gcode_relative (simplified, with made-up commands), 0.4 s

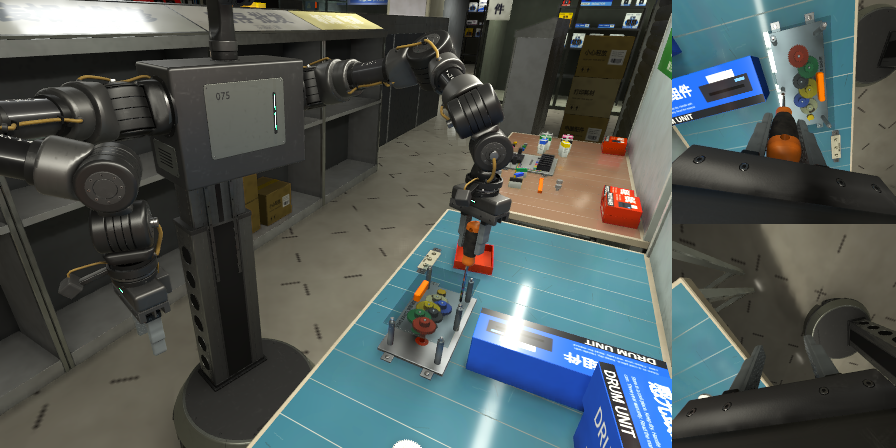R 391 -390 181, 0 0 -100, -100 0 0, 55. L 649 194 241, 0 0 -100, -98 18 0, 33. Base. Camera 977 -538 661, -63 63 -45, 70 71 2

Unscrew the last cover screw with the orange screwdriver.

T2 G91 G1 X0.6 Y0.4 Z3.7 A-0.1 B0.0 C-45.2 S1.3
